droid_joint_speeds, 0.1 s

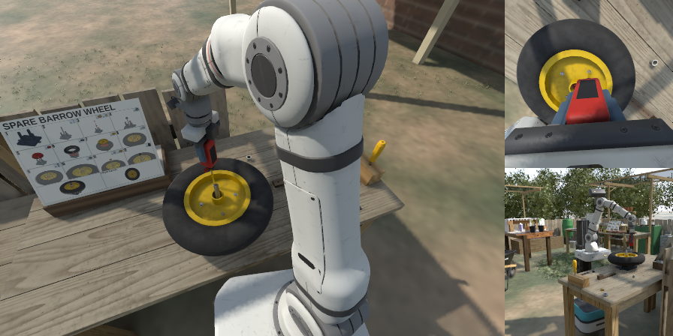R joints -27 16 106 0 58 -31, 489 216 284, 0 0 -100, 84 -54 1, 42. Torso joints 528. Base. Head -7 49. Camera 1 140 757, 65 -8 -75, -13 -99 0

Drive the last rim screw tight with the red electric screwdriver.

[0.01, 0.05, 0.02, 0.00, -0.08, -0.01, 0.71, 0.000, 0.000, 0.000, 0.00, 0.00, 0.00]
